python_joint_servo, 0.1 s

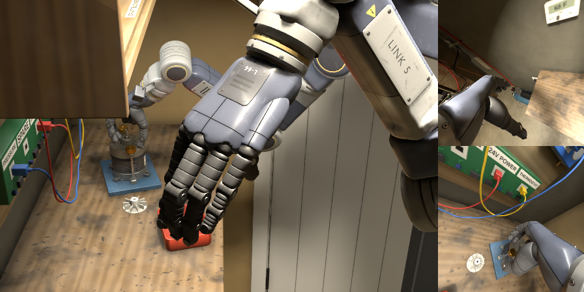R joints 60 41 -42 103 5 -101 37, 467 -461 1020, 3 -3 -100, 60 -80 4, 47, tips 15 17 124, 23 78 125, 6 78 125, -10 40 66, -21 39 60. L joints 23 104 -28 51 33 -109 27, 627 279 1352, 4 -9 -100, -93 -36 -1, 96, tips 15 12 123, 21 -106 124, 4 -106 125, -13 -107 122, -28 -104 102. Torso joints 632. Base. Camera 850 722 1678, -40 -78 -48, -89 46 0
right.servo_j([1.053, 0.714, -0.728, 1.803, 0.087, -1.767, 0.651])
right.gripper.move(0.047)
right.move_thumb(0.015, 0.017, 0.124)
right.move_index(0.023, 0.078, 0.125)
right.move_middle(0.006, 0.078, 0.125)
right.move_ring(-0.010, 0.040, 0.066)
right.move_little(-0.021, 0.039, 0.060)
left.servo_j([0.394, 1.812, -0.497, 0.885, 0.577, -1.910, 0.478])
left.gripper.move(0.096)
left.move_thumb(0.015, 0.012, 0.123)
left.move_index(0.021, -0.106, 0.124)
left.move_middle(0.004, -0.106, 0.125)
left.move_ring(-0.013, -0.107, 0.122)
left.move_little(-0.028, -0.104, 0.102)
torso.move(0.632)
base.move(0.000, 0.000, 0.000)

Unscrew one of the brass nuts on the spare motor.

right.servo_j([1.085, 0.782, -0.677, 1.715, 0.085, -1.785, 0.681])
right.gripper.move(0.038)
right.move_thumb(0.015, 0.018, 0.124)
right.move_index(0.023, 0.074, 0.125)
right.move_middle(0.006, 0.075, 0.125)
right.move_little(-0.021, 0.039, 0.059)
left.servo_j([0.394, 1.811, -0.497, 0.887, 0.577, -1.911, 0.478])
